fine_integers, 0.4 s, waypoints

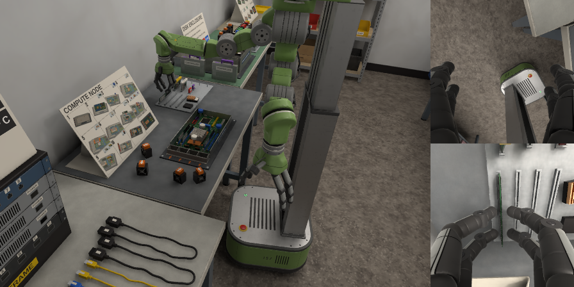R 622 -200 66, 0 0 -100, -97 23 0, 12, tips 19 -14 146, 18 14 147, -18 14 147, -18 -14 146. L 114 607 179, 0 0 -100, 81 -58 0, 126, tips 18 74 147, 18 -74 147, -18 -74 147, -18 74 147. Base. Camera 197 1362 863, 8 -81 -58, -99 -13 4
62165,-19972,6568,-19530,24592,28,1235,1865,-1417,14631,1842,1418,14660,-1842,1429,14653,-1842,-1418,14639,11424,60747,17913,27905,14345,19,12610,1843,7399,14658,1842,-7407,14654,-1842,-7407,14654,-1842,7405,14655,0,0,0

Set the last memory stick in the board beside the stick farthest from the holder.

62288,-20143,4208,-19524,24591,22,1221,1865,-1412,14634,1842,1409,14664,-1842,1448,14660,-1842,-1444,14643,11455,60721,17918,27909,14345,18,12610,1843,7399,14658,1842,-7407,14654,-1842,-7408,14654,-1842,7405,14655,-3,0,1
